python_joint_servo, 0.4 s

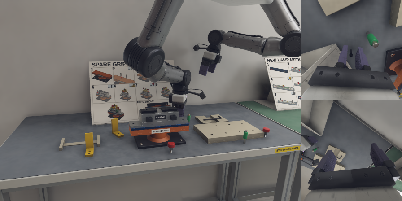R joints -40 0 0 140 -1 -87 0, 189 -233 209, 23 0 -97, 0 -100 0, 94. L joints 24 16 -93 91 24 -75 105, 215 3 36, 0 0 -100, -31 95 0, 24. Torso joints 652. Base. Camera -242 880 392, 55 -78 -28, -82 -58 0
right.servo_j([-0.697, -0.008, -0.002, 2.439, -0.010, -1.514, -0.003])
right.gripper.move(0.094)
left.servo_j([0.413, 0.283, -1.628, 1.590, 0.413, -1.305, 1.833])
left.gripper.move(0.024)
torso.move(0.652)
base.move(0.000, 0.000, 0.000)

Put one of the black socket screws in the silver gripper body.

right.servo_j([-0.697, -0.008, -0.002, 2.440, -0.010, -1.515, -0.003])
left.servo_j([0.410, 0.278, -1.630, 1.574, 0.412, -1.294, 1.831])
left.gripper.move(0.000)
